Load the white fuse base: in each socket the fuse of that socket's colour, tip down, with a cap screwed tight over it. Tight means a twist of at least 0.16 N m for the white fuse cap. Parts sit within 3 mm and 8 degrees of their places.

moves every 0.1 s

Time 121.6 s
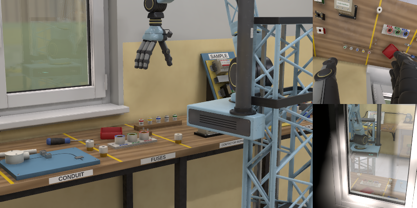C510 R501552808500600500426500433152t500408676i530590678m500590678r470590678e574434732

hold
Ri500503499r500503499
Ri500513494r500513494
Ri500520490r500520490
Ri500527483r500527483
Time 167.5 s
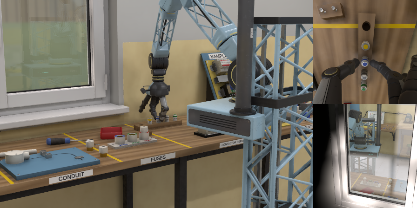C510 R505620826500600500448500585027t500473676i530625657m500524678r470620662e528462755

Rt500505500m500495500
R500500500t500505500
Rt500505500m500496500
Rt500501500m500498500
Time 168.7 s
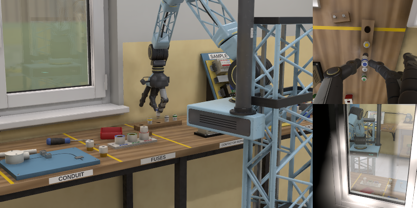C510 R504606824500600501445499583017t500479675i530609669m500519677r470608669e532455747

R482475463499473499500i500492505r500492505
R478488455499466499500i500492505r500493504
R476496453500463500500
R476499451500462500500
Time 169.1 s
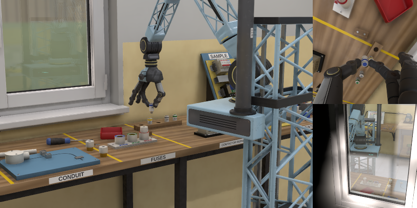C510 R495600806500600501413500549017t500479675i530600675m500519677r470600674e537447737

R477500451499462500500
R477500452499462500500r500498501
R477500452499461500500
R476500451499461500500
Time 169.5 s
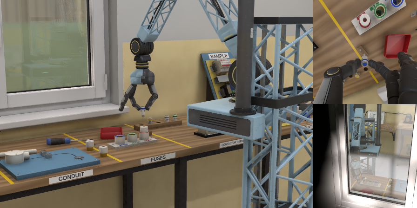C510 R485600785500600500400500492017t500479675i530599675m500519677r470598675e540444731

R476500452499462500500
R477500452499462500500
R477499452500462500500e497498487
R476500452500463500500e495499488
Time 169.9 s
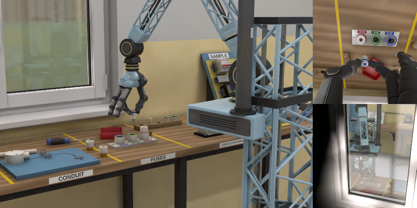C510 R474600764501600501421501438017t500479675i530599675m500519677r470598675e539442726

R477502451499466500500e494500491
R478505454499475500500e490502492
R480507459499485501500e487504491
R486509471e488505494
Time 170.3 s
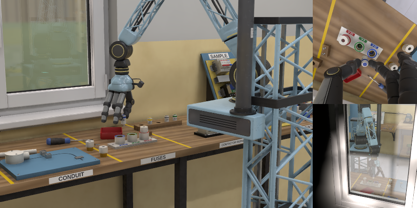C510 R465601744500600501451501413017t500479675i530599675m500519677r470598675e535443722

R493509484499499500500
R497507494
hold
R500501499500500501500
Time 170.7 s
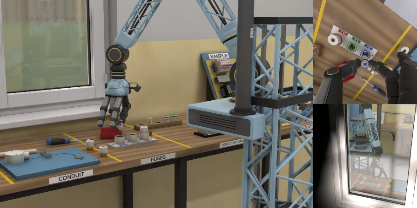C510 R462605739501600500452500412017t500479675i530599675m500519677r470598675e532445721

hold
hold
hold
hold
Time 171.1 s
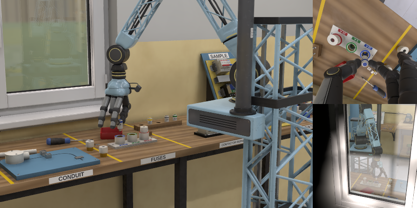C510 R463605739500600500452500412017t500479675i530599675m500519677r470598675e532445721

R499508499
R499516499
R499520499
R500519500
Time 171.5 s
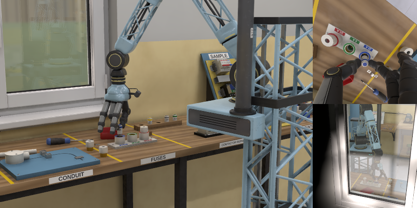C510 R462611739500600500452500412017t500479675i530599675m500519677r470598675e528447723

R500516500500500500500
R501514500
R500511500
R501509500t500506498m500489496
